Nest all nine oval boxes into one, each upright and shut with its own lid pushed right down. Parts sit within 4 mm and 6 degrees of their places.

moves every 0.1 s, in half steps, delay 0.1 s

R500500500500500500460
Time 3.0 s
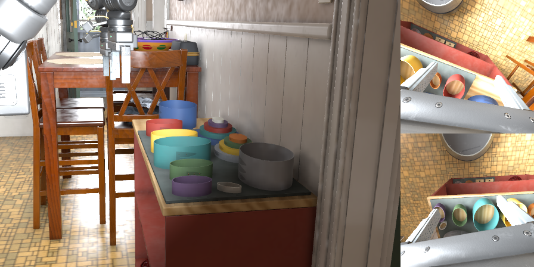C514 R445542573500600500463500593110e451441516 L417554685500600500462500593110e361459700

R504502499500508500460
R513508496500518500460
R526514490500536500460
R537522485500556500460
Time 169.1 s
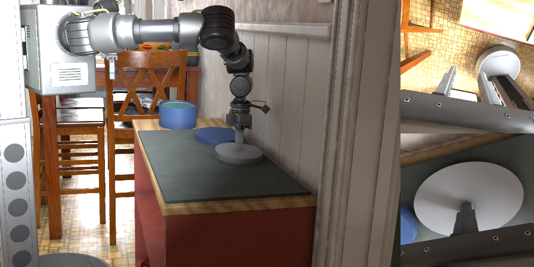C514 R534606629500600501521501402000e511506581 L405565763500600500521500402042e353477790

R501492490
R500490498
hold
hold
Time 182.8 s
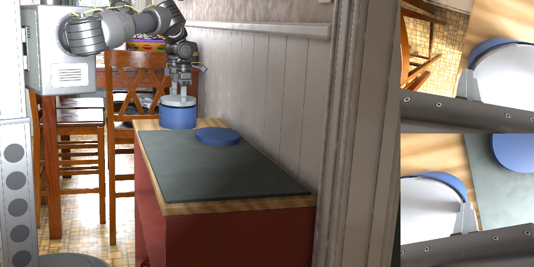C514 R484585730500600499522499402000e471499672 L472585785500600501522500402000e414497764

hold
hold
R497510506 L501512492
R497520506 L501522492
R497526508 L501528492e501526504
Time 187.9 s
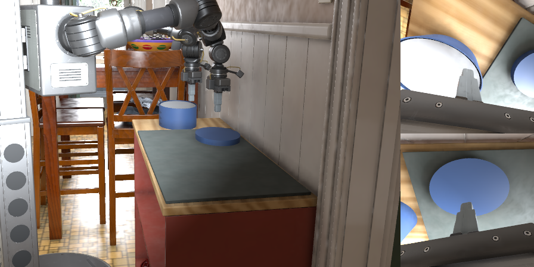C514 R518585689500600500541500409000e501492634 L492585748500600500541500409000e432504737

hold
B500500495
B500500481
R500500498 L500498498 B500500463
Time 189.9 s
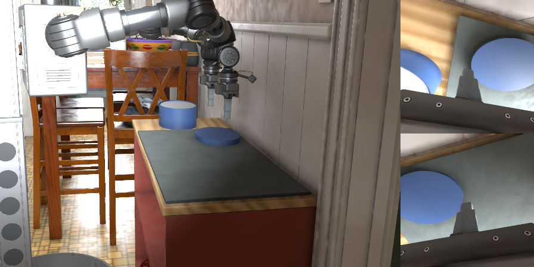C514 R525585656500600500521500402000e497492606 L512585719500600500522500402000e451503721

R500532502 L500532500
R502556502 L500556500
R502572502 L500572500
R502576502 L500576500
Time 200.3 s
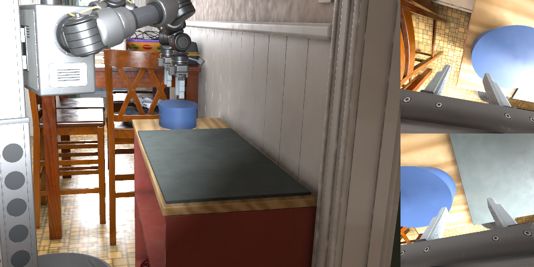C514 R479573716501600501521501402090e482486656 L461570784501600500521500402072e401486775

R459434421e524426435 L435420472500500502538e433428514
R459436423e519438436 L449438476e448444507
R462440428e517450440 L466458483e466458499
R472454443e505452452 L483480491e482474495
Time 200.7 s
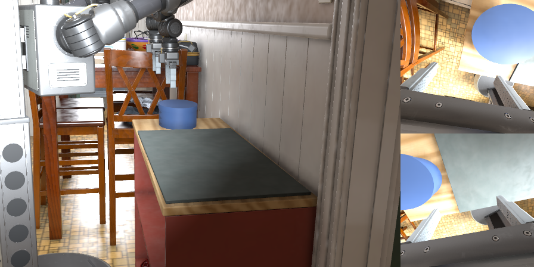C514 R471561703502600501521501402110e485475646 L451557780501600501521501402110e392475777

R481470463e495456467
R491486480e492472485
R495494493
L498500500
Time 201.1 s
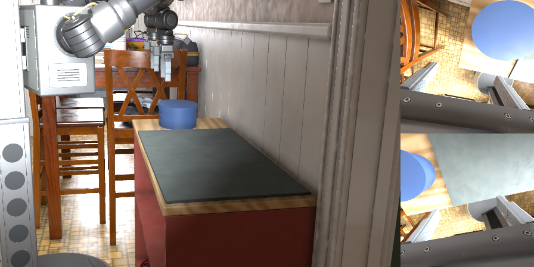C514 R468556696501600500521500402110e485466639 L450556779500600500521500402110e390472777

hold
hold
hold
hold
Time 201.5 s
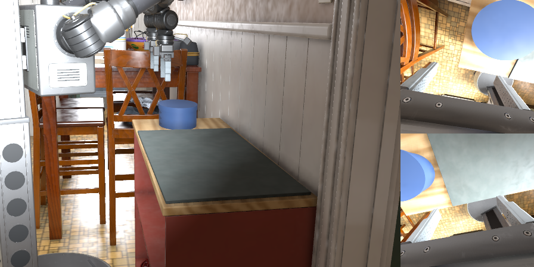C514 R468556696501600500521500402110e485466639 L450556779500600500521500402110e389472777

hold
hold
hold
hold
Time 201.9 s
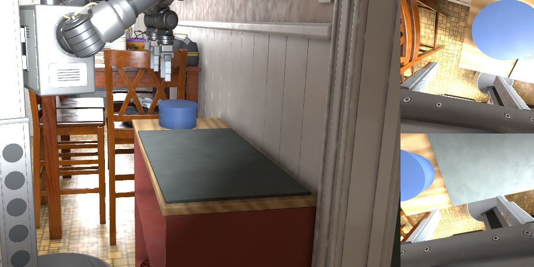C514 R468556696501600500521500402110e485466639 L450556779500600500521500402110e389472777

done
